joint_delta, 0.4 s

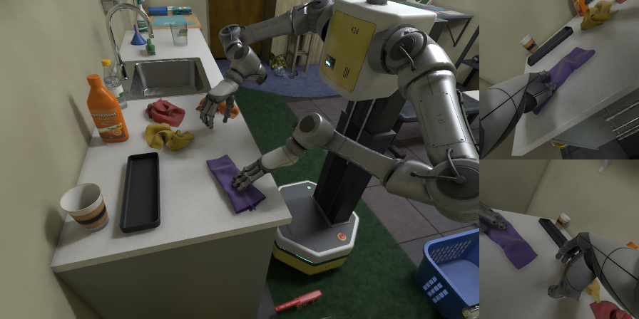R joints 61 41 -76 126 20 -72 76, 578 16 1023, 18 11 -98, 86 47 21, 60, tips 12 13 134, 25 89 136, 6 89 135, -12 89 131. L joints 30 69 -70 141 8 -74 87, 469 248 919, 3 0 -100, -100 2 -3, 39, tips 30 -104 101, 28 -155 104, 4 -165 111, -19 -157 105. Torso joints 792. Base. Camera 727 755 1505, -23 -72 -66, -96 28 3

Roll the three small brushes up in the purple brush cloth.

R500500500500500500500499t500501500i500500500m500500500r500499500 L494504499511497494502499t500501501i500500500m500501501
